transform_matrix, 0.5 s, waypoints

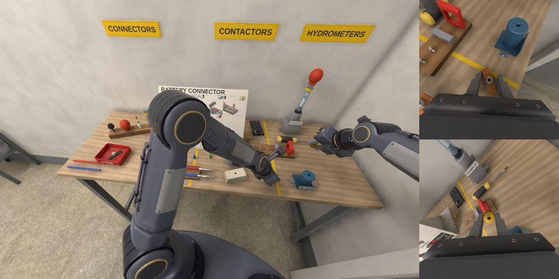R 582 -217 152, 54 23 -81, -20 -90 -39, 26. L 466 -102 26, 39 -48 -79, -79 -62 -1, 36. Base. Head 21 46. Camera 48 28 609, 65 25 -72, 36 -93 0
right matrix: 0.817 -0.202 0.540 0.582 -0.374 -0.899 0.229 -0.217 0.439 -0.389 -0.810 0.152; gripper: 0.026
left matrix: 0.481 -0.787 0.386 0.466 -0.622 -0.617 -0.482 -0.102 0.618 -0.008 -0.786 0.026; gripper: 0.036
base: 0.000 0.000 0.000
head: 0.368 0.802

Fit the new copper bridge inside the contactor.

right matrix: 0.817 -0.202 0.540 0.583 -0.373 -0.899 0.229 -0.217 0.439 -0.389 -0.810 0.152; gripper: 0.016
left matrix: 0.481 -0.787 0.386 0.466 -0.622 -0.616 -0.483 -0.102 0.618 -0.008 -0.786 0.027; gripper: 0.000
head: 0.370 0.802
